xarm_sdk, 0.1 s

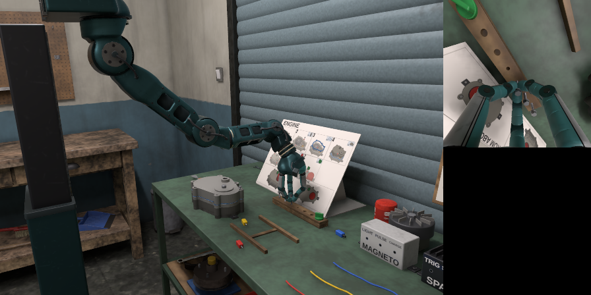R 625 -69 48, 0 0 -100, -49 87 0, 1, tips 0 -8 152, 8 5 152, -8 5 152. Base. Camera -109 -996 520, 44 87 -24, 89 -46 -5
arm.set_servo_cartesian([624.9, -69.4, 48.0, -179.9, -0.1, -150.4])
arm.set_gripper_position(7)
arm.move_thumb(0.0, -8.0, 152.0)
arm.move_index(7.9, 4.6, 152.2)
arm.move_middle(-8.3, 4.8, 152.2)
base.move(0.0, 0.0, 0.0)

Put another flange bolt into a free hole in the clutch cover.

arm.set_servo_cartesian([624.3, -66.9, 74.9, -179.2, -0.3, -149.9])
arm.set_gripper_position(0)
arm.move_thumb(0.0, -2.8, 149.0)
arm.move_index(-0.7, 0.1, 147.2)
arm.move_middle(0.4, 0.3, 147.2)
